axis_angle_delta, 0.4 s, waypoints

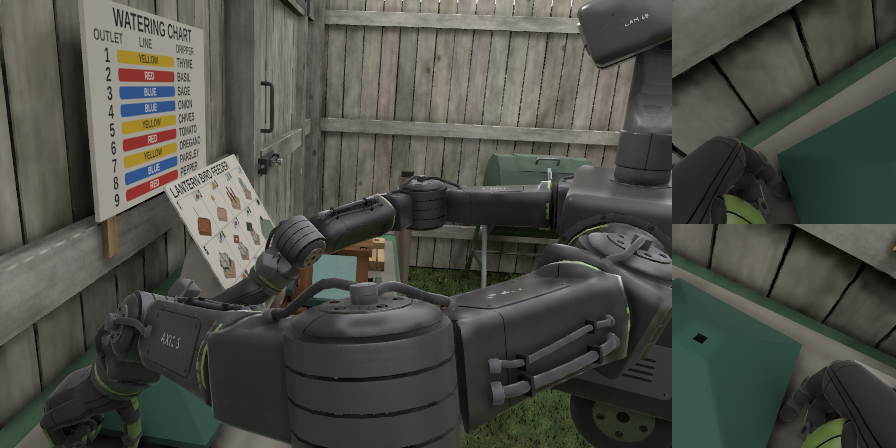R 548 175 847, -5 21 -98, 96 27 0, 27, tips 15 18 125, 15 76 125, 6 43 74, -10 40 66, -21 39 60. L 549 390 847, 6 -21 -98, -96 -28 0, 28, tips 15 -17 124, 15 -76 125, 6 -44 75, -10 -40 66, -21 -39 60. Base. Camera 76 751 1271, 43 -87 -26, -89 -45 4

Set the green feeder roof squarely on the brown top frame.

right position: -0.2 0.7 -0.1; thumb: 0.0 0.0 0.0; index: 0.0 0.0 0.0; middle: 0.0 0.0 0.0; ring: 0.0 0.0 -0.1; little: 0.0 0.0 0.0
left position: 0.2 -0.7 0.0; gripper: 2.7; thumb: 0.0 0.0 0.0; middle: 0.0 0.0 0.0; ring: 0.0 0.0 0.0; little: 0.0 0.0 0.0
base: 0.0 0.0 0.0
